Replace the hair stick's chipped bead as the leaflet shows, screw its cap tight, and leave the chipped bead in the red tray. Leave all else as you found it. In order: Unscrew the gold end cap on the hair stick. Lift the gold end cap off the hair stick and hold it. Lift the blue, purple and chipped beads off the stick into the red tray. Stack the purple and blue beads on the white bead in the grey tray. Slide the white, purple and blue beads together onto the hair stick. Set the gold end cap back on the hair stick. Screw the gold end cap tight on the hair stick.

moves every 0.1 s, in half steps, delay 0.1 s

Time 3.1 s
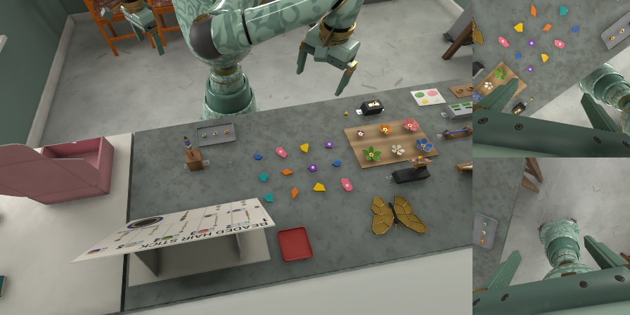C561 R416625435500600500429500570110e363563483 L547612370500600500429500570110e479580375

hold
B501501503
B505505509
B510511518
R501500496 L501502496 B515516527
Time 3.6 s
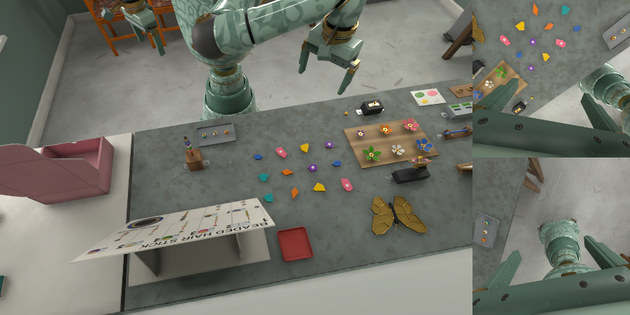C561 R418625431500600499427500568110e364563477 L551612369501600500427500568110e482580372

B519520534
B521523540
B523526544
B524527546
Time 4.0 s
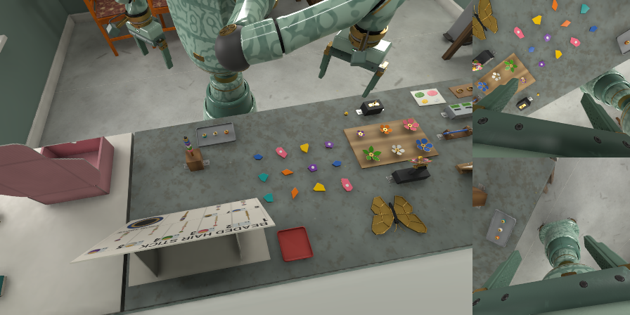C561 R428625411500600500419500559110e369563451 L567612365500600500419500559110e499580361

B524527545
B522525543
B521523539
B518519534
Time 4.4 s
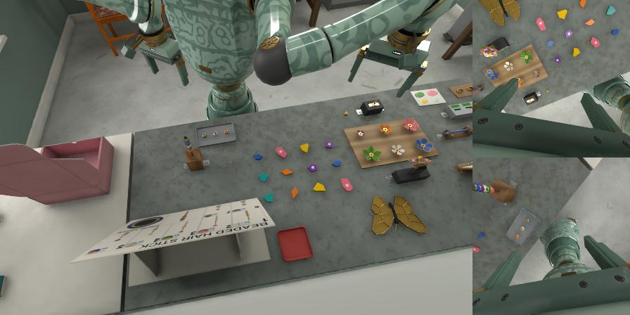C561 R440625392500600500413500549110e375563429 L584612364500600501413500549110e514580352

B514515527
B509510518
B505505508
hold
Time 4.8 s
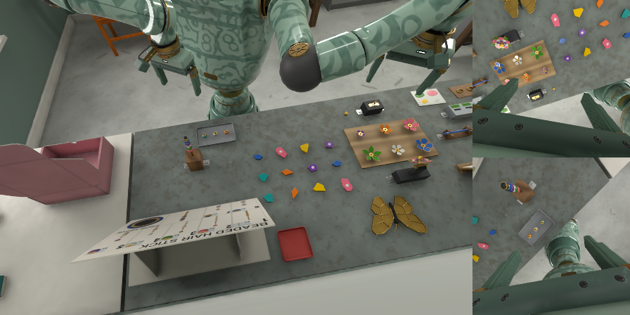C561 R449625382500600500409500542110e383563410 L594613364500600501409500542110e527580347

hold
hold
hold
hold
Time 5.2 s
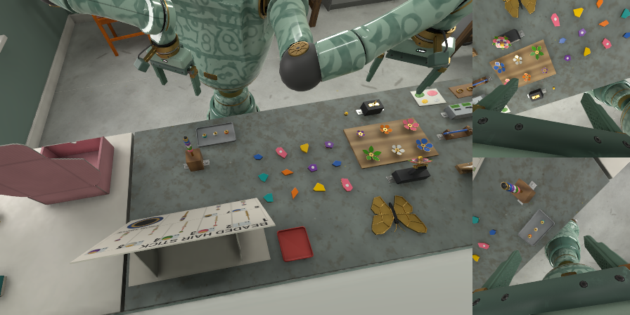C561 R449625382500600500409500542110e383563411 L594612364500600500410500543110e527580347

R499498502 L499498502
Re500502500 L499496502e501498498
hold
R500498500e499510497 Le503500497
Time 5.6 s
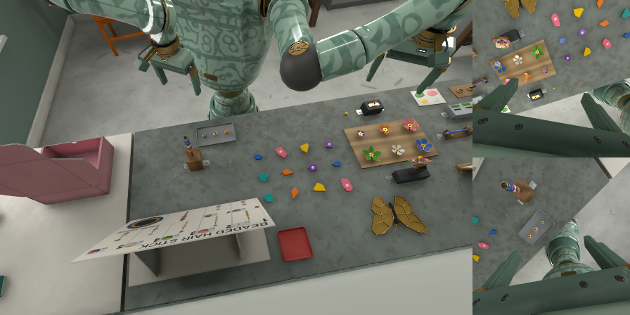C561 R449625383500600500409500542110e383564410 L594612364500600500410500543110e527580346

R500496500e499514497 Le504500495
Re497518497 Le502502494
Re499518497 Le503500497
Re499518497 Le503500497
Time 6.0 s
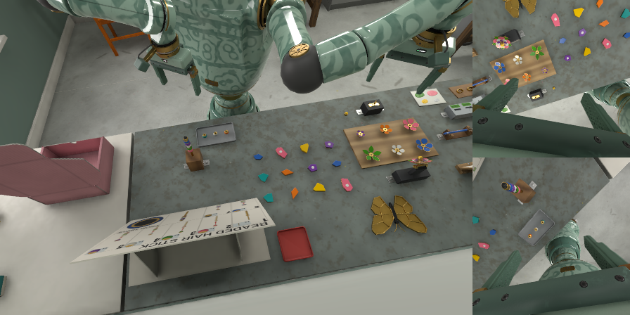C561 R449625382500600500409500543110e382567410 L594612364500600500410500543110e528580345

Re500518496 Le503502497
Re500518496 Le503504497
R500500500e500516496 Le501504496
Re501514496 Le501504498
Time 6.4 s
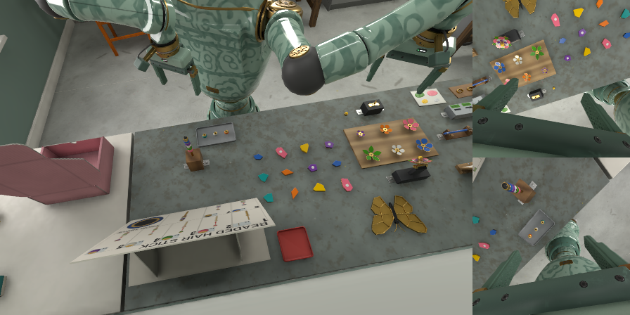C561 R449625382500600500410500543110e382571409 L594612364500600500409500542110e528581345

Re501512498 Le501502498
R499502502 L500502500
hold
L501500503
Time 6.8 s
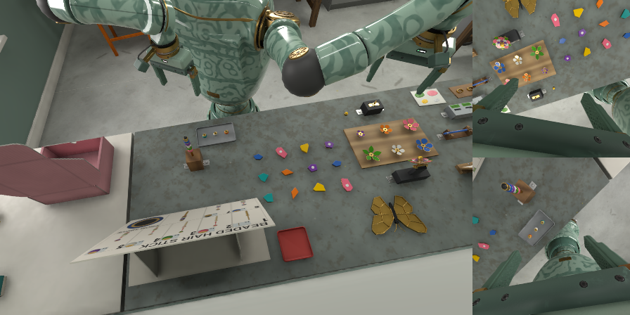C561 R449625382500600499409500543110e382573409 L594612364500600500409500543110e528581345

hold
hold
R500500500
hold
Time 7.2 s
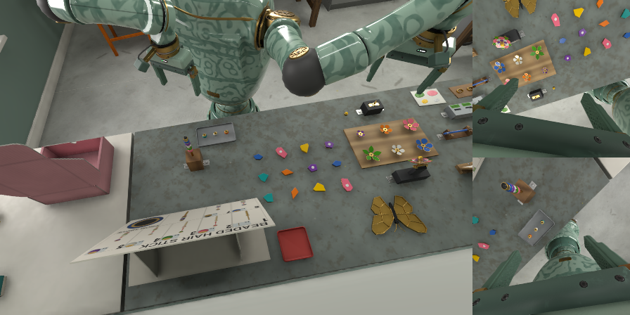C561 R449625382500600500409500543110e382573409 L594612364500600500409500543110e528582345

R501500498500516500500
R502500490500558500500
R501500481500592500500
R501500475499606502500
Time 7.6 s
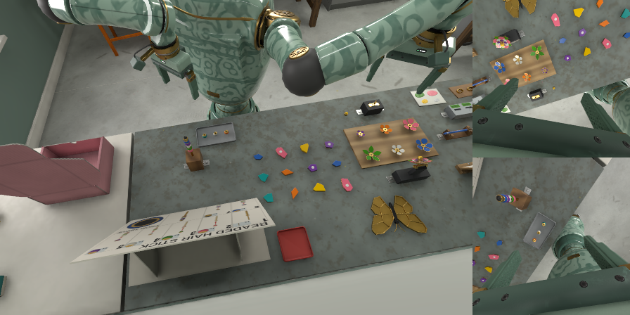C561 R449625380500600500433500574110e382573408 L594612364500600500409500543110e528582345

R502502473499606502500e512516485
R503502469500606500500
R502502467500606500500
R502500467500606500500
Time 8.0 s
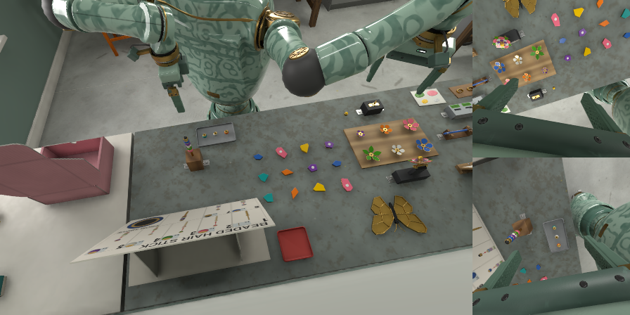C561 R449626374499600500497500600110e384576406 L594612364500600500410500543110e528582345

R504500467498606499500
R502502467499606502500
R502502467499606502500
R502500467499606502500
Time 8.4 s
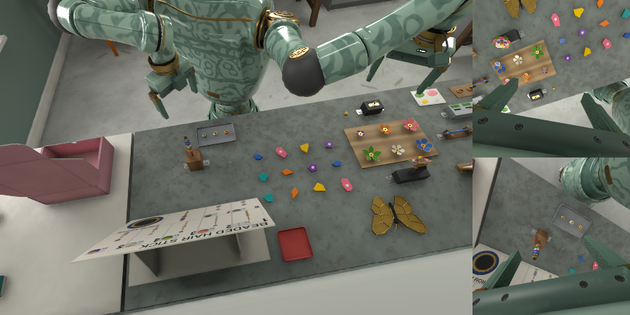C561 R450626366499600501578500563110e389578402 L594612364500600500409500543110e528582345

R502500467498606499500e514518486
R502502467498606499500e515520484
R502504467500606500500e518520486
R504504467499606502500
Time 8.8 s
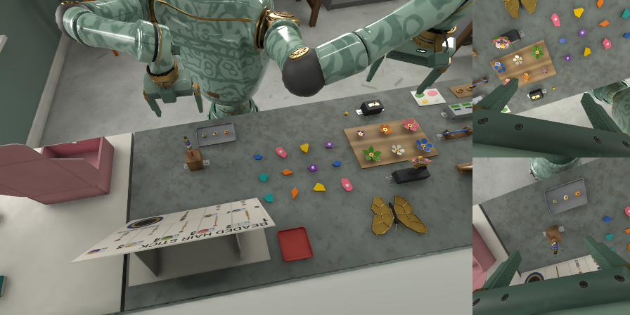C561 R450627358500600500599500487110e392582399 L594612364500600500409500543110e528582345

R504506467499606502500
R501508468500606500500
R503514471500606500467
R501520475499606502500
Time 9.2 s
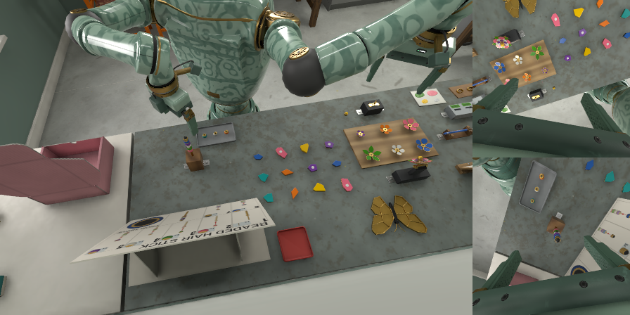C561 R451628352500600501567500425110e396585397 L594612364500600500409500543110e528582345

R501522481499606502460
R501522487497606501474e504540489
R500520494498606499470e499538491
R501518498500606500500e500532494
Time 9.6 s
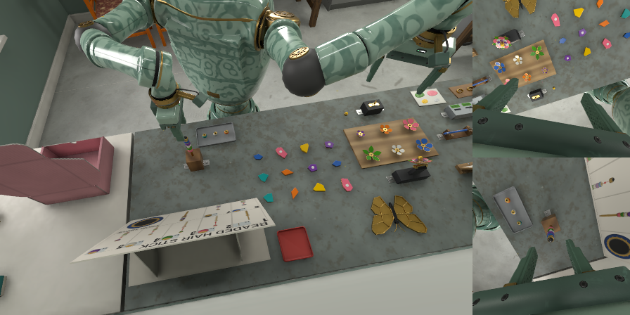C561 R451634347500600500482500402036e398593395 L594612364500600500409500543110e528582345

R500512500500590500500
R502506501500548500500
R499502502500514500500
hold
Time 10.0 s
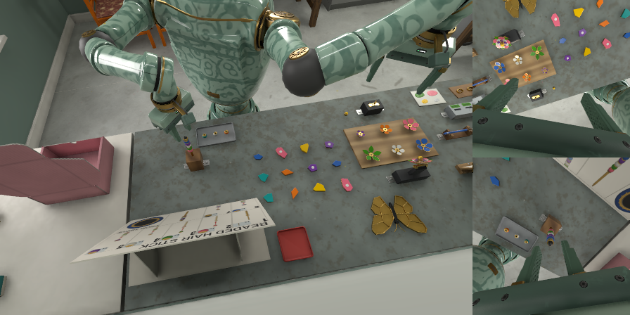C561 R451636347500600500443500418036e398597394 L594612364500600500409500543110e528582345

R500498500
hold
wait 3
R501498503
R500498504
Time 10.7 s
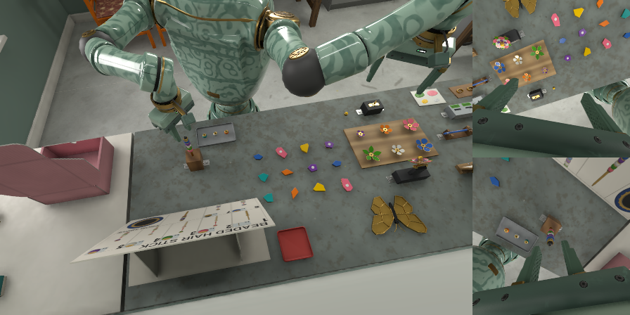C561 R451636347500600500443500418036e398597394 L594612364500600500409500543110e528582345

hold
hold
hold
R499514502500530500500
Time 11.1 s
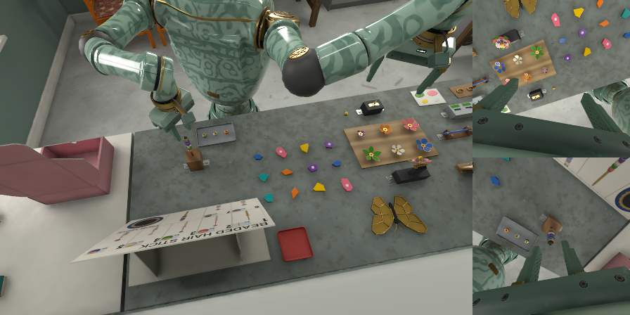C561 R451636348500600500443500418036e398597394 L594612364500600500409500543110e528582345

R499528504500562500500
R499536504500572500500
R499538502500566500500
R501524503500542500500
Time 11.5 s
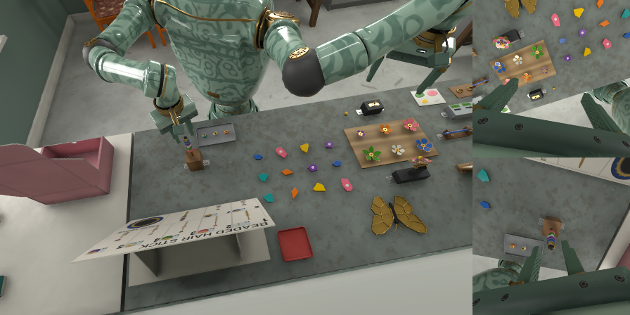C561 R451642348500600500414500449036e397602394 L594612364500600500409500543110e528582345

R501506503500514500464
hold
hold
hold
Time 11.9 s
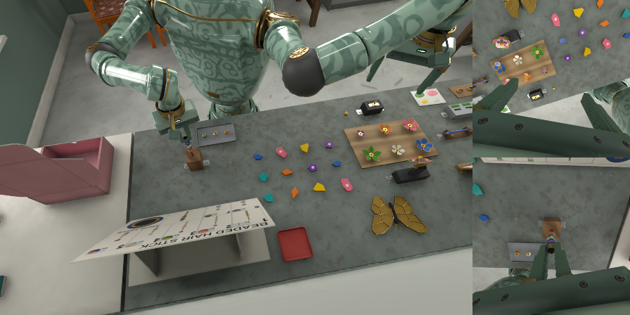C561 R451644348500600500409500459012e397606393 L594612364500600500409500543110e528582345

R500500500
hold
hold
R499500502500452500500
R499500502500402500500
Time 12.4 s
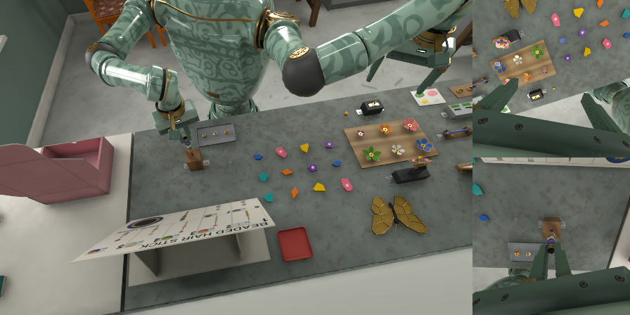C561 R451644348500600500416500446012e397605394 L594612364500600500409500543110e528582345

R500500500500384500500
R500500500500384500500
R499500502500384500500
R499500502498384499500e497484503
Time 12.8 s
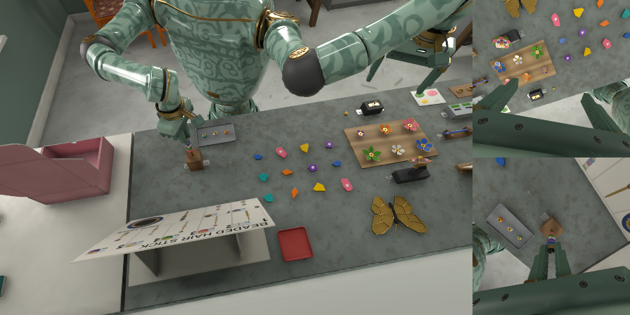C561 R451644348500600500488500401012e396599394 L594612364500600500409500543110e528582345

R500500500498384499500
R500500500498382499500
R500500500498382499500
R500500500500384500500
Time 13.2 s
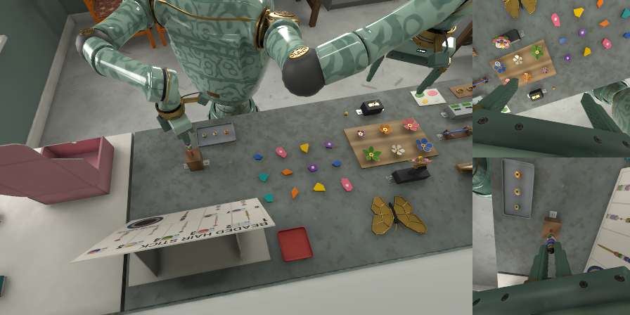C561 R451644348500600500570500428012e396595395 L594612364500600500409500543110e528582345

R499500502500384500500
R499500502498384499500
R500500500498382499500e499492502
R500500500498382499500
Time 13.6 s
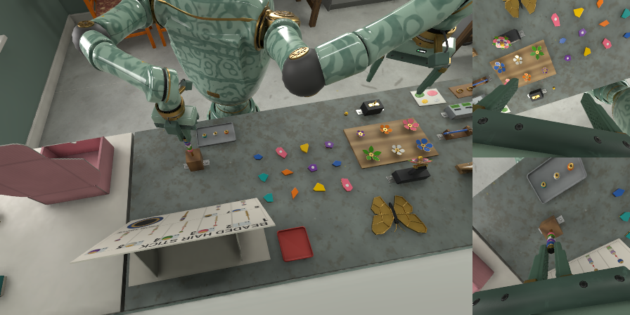C561 R451644348500600500600500508012e397591395 L594612364500600500409500543110e528582345

R500500500498384499500
R500500500500384500500
R500500500500382500500
R499500502498384499500
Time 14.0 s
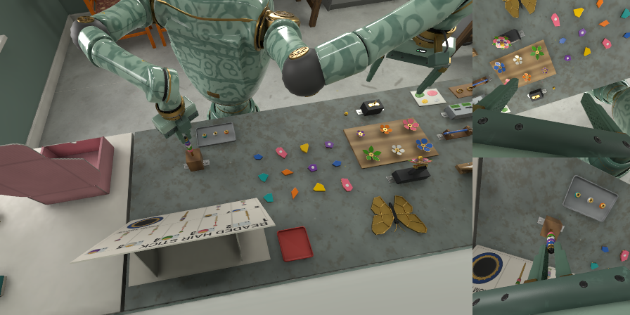C561 R451644348500600500556500583012e397588396 L594612364500600500410500543110e528582345

R499500502498384499500
R500500500500384500500
R500500500500382500500
R500500500500382500500
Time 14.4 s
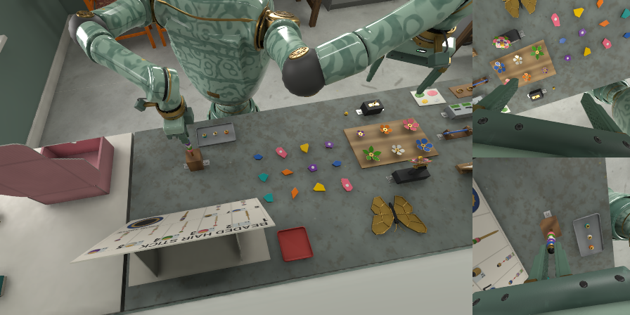C561 R451644348500600500482500598012e397586397 L594612364500600500409500543110e528582345

R499500502500384500500
R499500502500384500500
R500500500500382500500
R502500501500398500510e503502499
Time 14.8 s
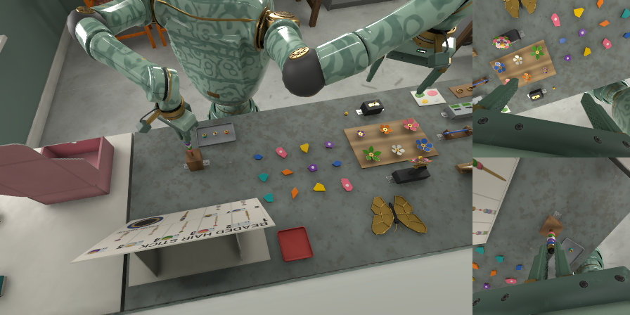C561 R451644348500600500412500548012e398584397 L594612364500600500409500543110e528582345

R501500503500482500509
R499500502500570500500
R500500500500610500500
R500498500500618500500
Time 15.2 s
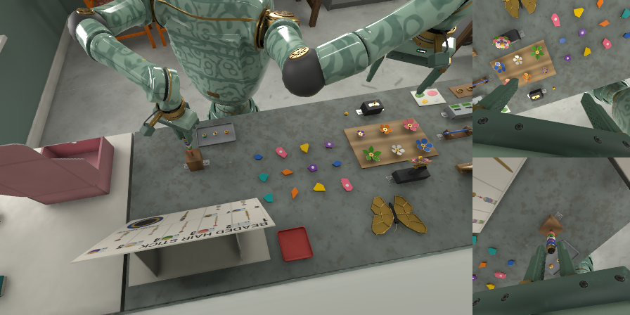C561 R451644348500600500415500553021e398584397 L594612364500600500409500543110e528582345

R499498502500618500500
R499500502500618500500
R500500500500618500500
R500498500500616500500e497512497
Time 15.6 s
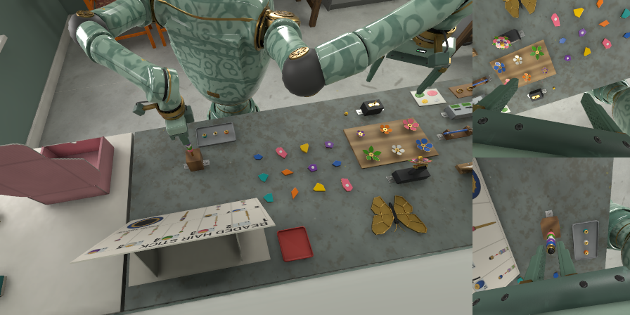C561 R451644348500600500500500600021e397586397 L594612364500600500409500543110e528582345

R499498502499616502500
R501500503500618500500
R502500501500618500500
R500500500502618501500e500518496
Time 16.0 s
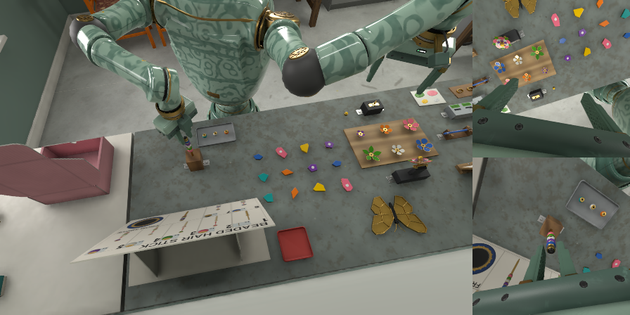C561 R451644348500600500578500563021e397589396 L594612364500600500410500543110e528582345

R500498500500616500500
R499498502500616500500
R499498502499618502500
R501500503501618503500
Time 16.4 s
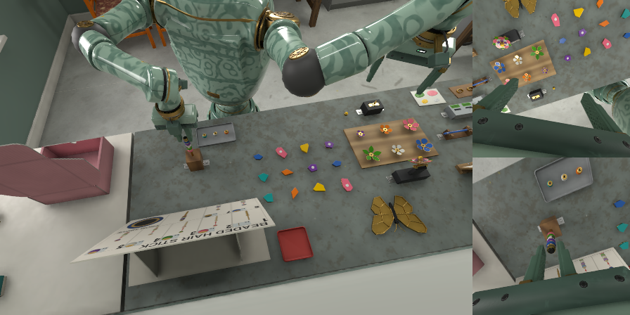C561 R451644348500600499598500479021e396592395 L594612364500600500409500543110e528582345

R501500503502616501500e502522494
R500500500500616500500
R500500500500618500500
R499498502500618500500
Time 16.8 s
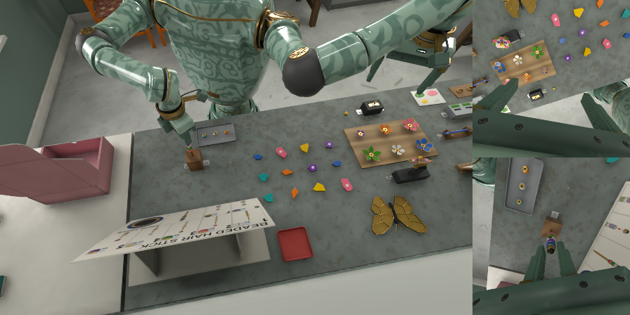C561 R451644348500600500545500411021e396596395 L594612364500600500409500543110e528582345

R499498502500616500500
R500498500500616500500
R502500501502618501500
R499500502502618501500e506526496
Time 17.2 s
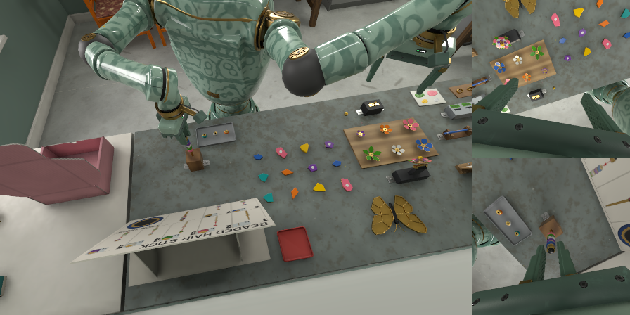C561 R451644348500600500459500409021e396600394 L594612364500600500409500543110e528582345

R499500502500616500500
R499500502500600500486
R500498500500518500500
R502498501500430500500
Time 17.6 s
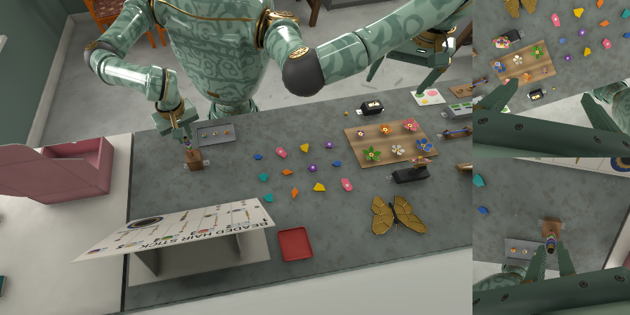C561 R451644348500600500416500446012e397604394 L594612364500600500409500543110e528582345

R501498503500390500500
R499498502500384500500
R499498502500382500495
R500498500498382499500
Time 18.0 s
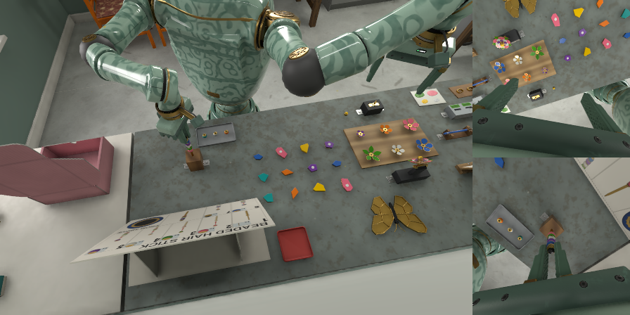C561 R451644348500600500475500403012e396600394 L594612364500600500409500543110e528582345

R500498500498384499500e499486502
R499500502498384499500
R500500500498382499500
R500500500500382500500
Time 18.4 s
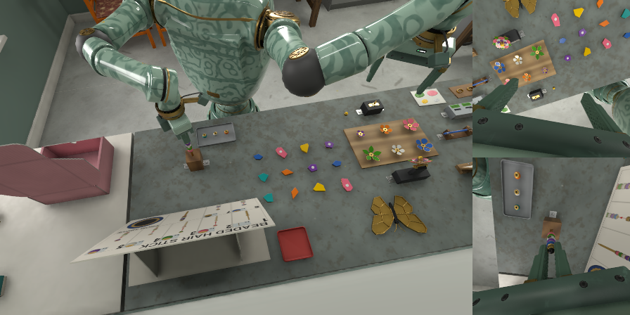C561 R451644348500600500568500427012e396595395 L594612364500600500409500543110e528582345

R501500503500382500500
R501500503498384499500
R499500502498384499500
R500500500500382500500
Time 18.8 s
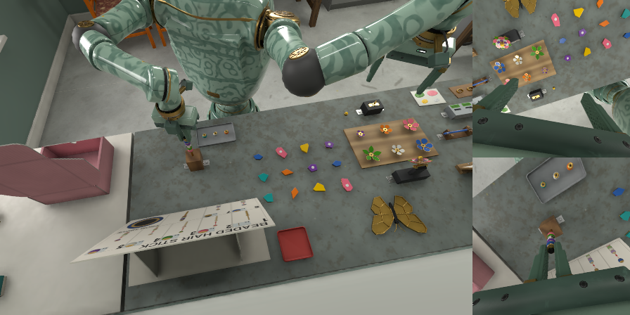C561 R451644348500600500600500507012e397591396 L594612364500600500409500543110e528582345

R500500500500382500500
R499500502498384499500e500494500
R499500502498384499500
R500500500500382500500
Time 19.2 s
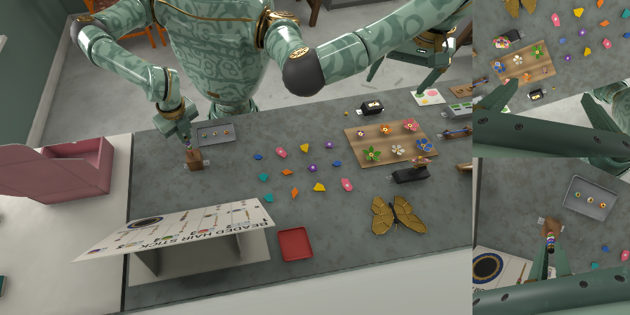C561 R451644348500600500566501575012e397589396 L594612364500600500409500543110e528582345

R500500500500382500500
R499500502501382498500
R499500502501382498500
R500500500500384500500
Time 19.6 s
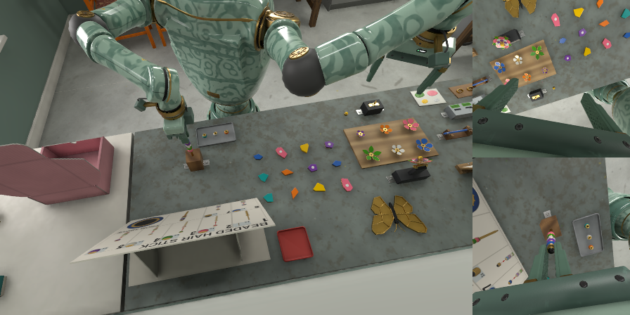C561 R451644348500600500482500598012e398586397 L594612364500600500409500543110e528582345

R500500500500384500500
R500500500498384499500
R499500502498382499500
R500500500500390500500
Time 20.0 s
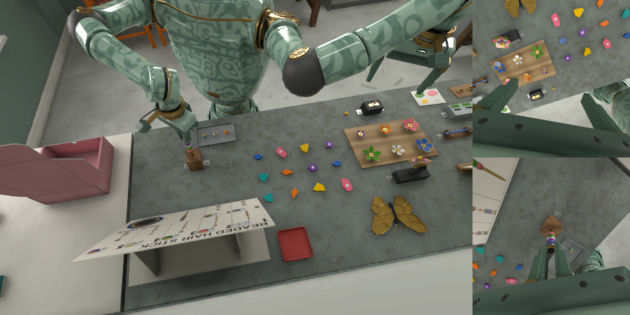C561 R451644348500600500413500549012e398584397 L594612364500600500409500543110e528582345

R500500500500432500500
R500500500500476500500
hold
hold
